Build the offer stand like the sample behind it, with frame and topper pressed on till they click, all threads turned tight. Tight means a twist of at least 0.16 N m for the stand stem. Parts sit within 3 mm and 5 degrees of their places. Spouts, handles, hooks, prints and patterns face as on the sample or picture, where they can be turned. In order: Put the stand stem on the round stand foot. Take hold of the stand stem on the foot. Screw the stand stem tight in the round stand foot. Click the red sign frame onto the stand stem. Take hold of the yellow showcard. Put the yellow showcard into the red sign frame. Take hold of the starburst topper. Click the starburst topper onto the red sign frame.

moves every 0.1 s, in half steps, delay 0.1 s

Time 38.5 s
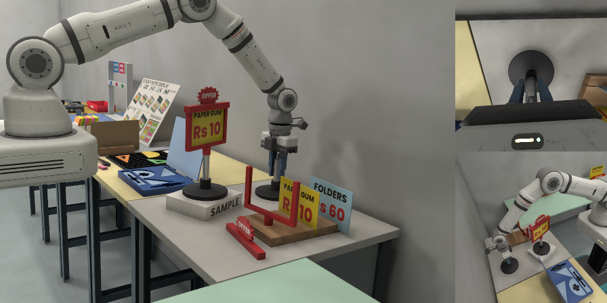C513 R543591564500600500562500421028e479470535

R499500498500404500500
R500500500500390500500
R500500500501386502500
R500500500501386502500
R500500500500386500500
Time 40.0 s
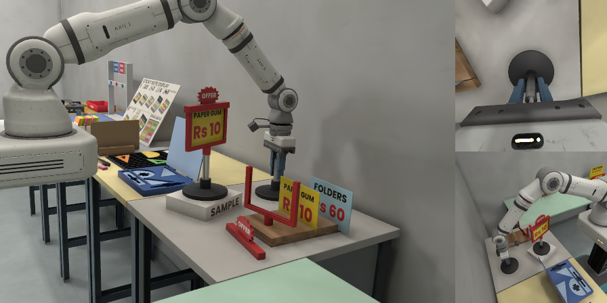C513 R543591564500600500452500588028e479471535

R500500500500386500500
R500500500501386502500
R499500498501386502500
R499500498502386499500
R500500500502386499500
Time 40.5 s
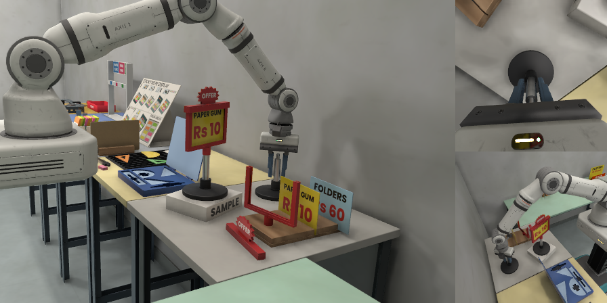C513 R543591564500600500400500503028e479471535

R500498500500388500500
R500498500500388500500
R498500501500386500500
R498500501500386500500
R500500500500386500500
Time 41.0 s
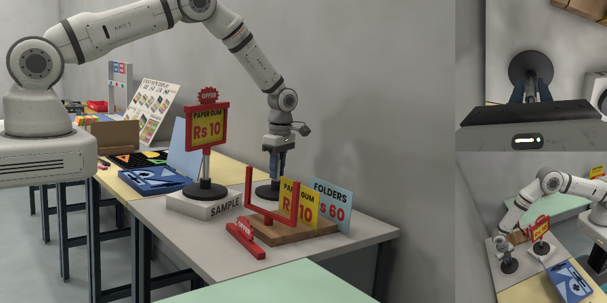C513 R542591564500600500447500415028e479471535

R500498500502386499500
R499498498502404499500
R499500498500446500500
R500500500
hold
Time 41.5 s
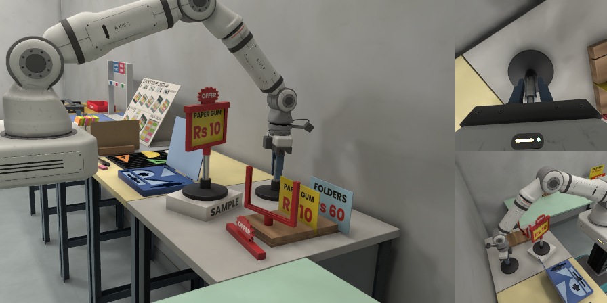C513 R542591564500600500520500402028e479470534

R500498500500500500472
hold
hold
hold
hold
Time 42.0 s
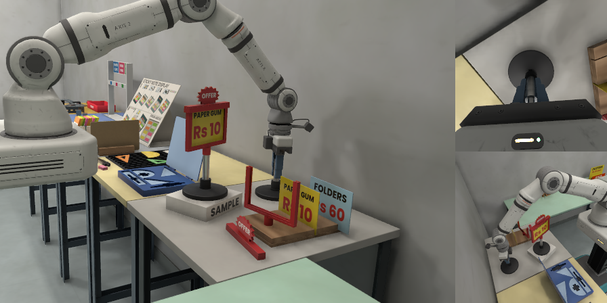C513 R543591564500600500520500402017e479470535

hold
R500500500500518500500
R500500500500560500500
R500500500500596500500
R500500500500612500500
R500500500500614500500
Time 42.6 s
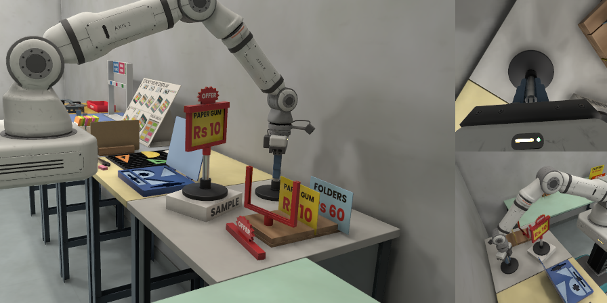C513 R543591564500600500471500404017e479470535

R500500500500614500500
R500500500500614500500
R500500500500614500500
R500500500498614501500
R499500498498614501500
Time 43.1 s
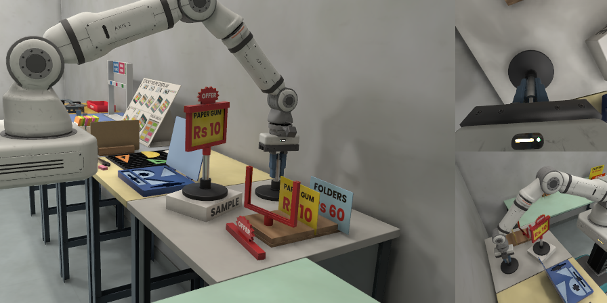C513 R543591564500600500403500477017e479470534

R499500498498614501500
R499500498498614501500
R499500498498614501500
R499500498498612501500
R499500498498612501500
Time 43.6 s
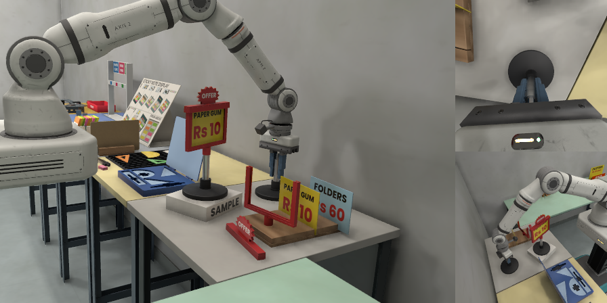C513 R543591564500600500431500572017e479470534

R499500498498614501500
R499500498498614501500
R499500498498614501500
R499500498498614501500
R500500500500614500500
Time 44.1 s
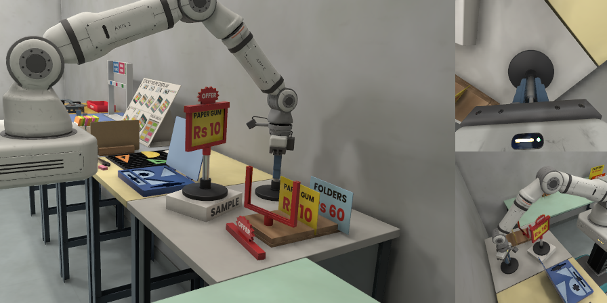C513 R543591564500600500527500596017e479470534

R500500500500614500500
R500500500500614500500
R500500500500614500500
R500500500500614500500
R500500500500614500500
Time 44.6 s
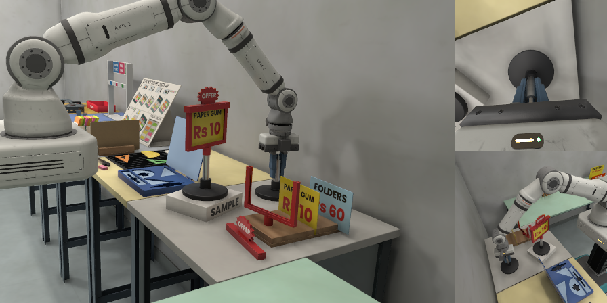C513 R543591564500600500597500525017e479470534

R500500500500614500500
R500500500500614500500
R500500500500614500500
R500500500500596500500
R500500500500554500500
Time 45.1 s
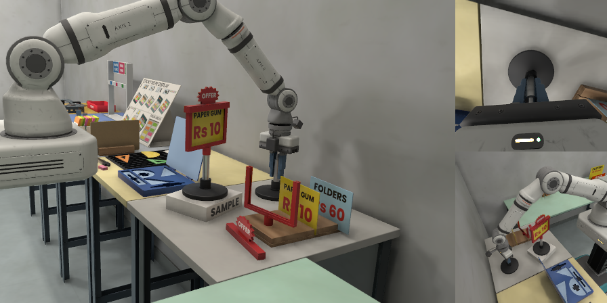C513 R543591564500600500571500430017e479470535

hold
hold
R500500500500500500510
hold
hold
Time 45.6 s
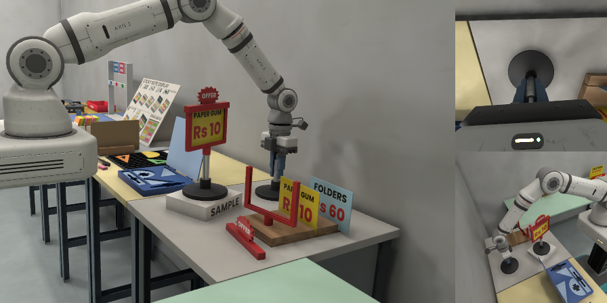C513 R543591564500600500560500420018e479471535

hold
R499500498500496500500
R499500498500462500500
R500500500500418500500
R498500501500394500500
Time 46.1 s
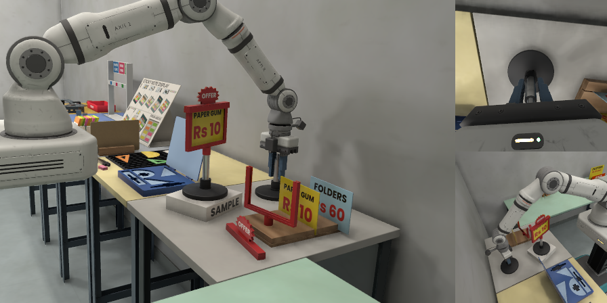C513 R543591563500600500574500433027e479471534

R498500501501388502500
R500498500501386502500
R502498499500386500500
R500500500502386499500
R498500501500386500500
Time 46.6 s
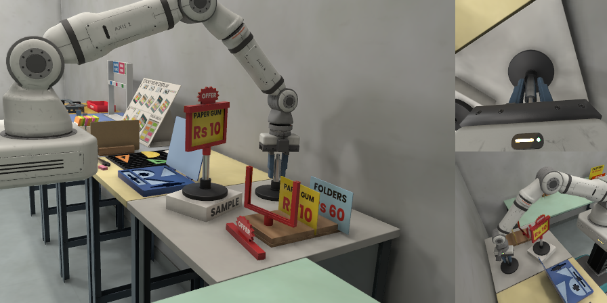C513 R543591564500600500596500529027e479471535

R499500498500386500500
R500498500500386500500
R500498500501386502500
R500500500501386502500
R500500500500388500500
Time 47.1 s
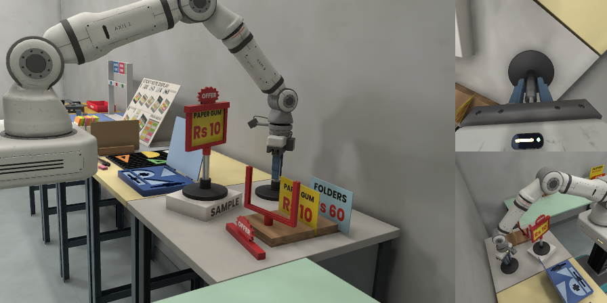C513 R542591564500600500523500597027e479471535

R500500500500388500500
R498498501500386500500
R499500498500386500500
R500500500502386499500
R500500500500386500500
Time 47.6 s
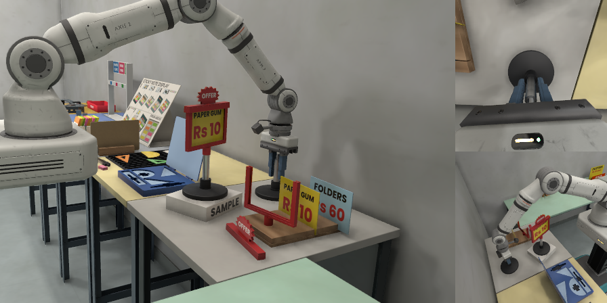C513 R542591564500600500428500569027e479471535

R500498500500386500500
R500500500500386500500
R499500498500388500500
R499500498500388500500
R500498500500386500500
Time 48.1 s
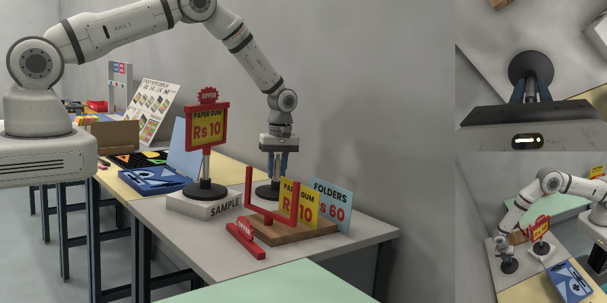C513 R542591564500600500404500473027e479471535

R500498500500386500500
R500500500500386500500
R500500500501386502500
R500500500501386502500
R500500500500390500500
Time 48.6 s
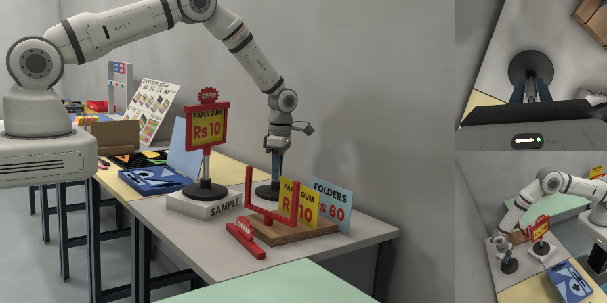C513 R543591564500600500476500403027e479471535

R500500500502424499500
R500498500500468500500
R499498498500494500500
R498500501500500500473
hold
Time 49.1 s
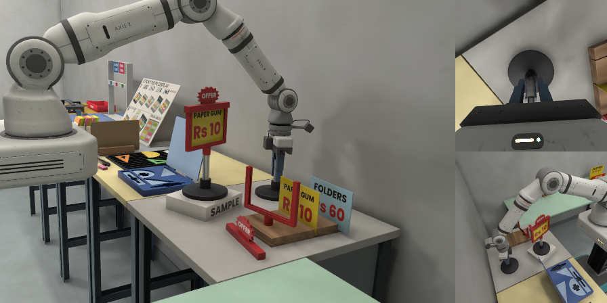C513 R543591564500600500520500402027e479471535

hold
hold
R500498500
hold
R500498500500504500500
R500498500500538500500
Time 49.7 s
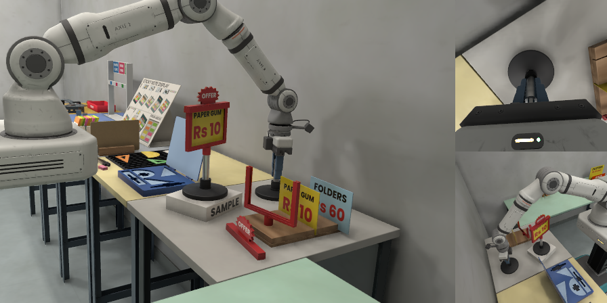C513 R542591564500600500520500402016e479471535

R500498500500582500500
R500498500499606498500
R500498500499612498500
R500498500500614500500
R500498500498614501500
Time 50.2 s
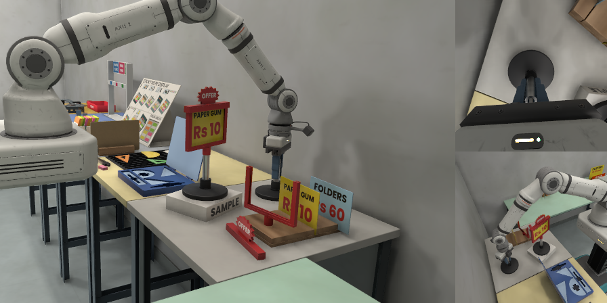C513 R542591564500600500452500412016e479471535

R499498498498614501500
R499498498498614501500
R499498498498614501500
R499498498498612501500
R499498498498612501500
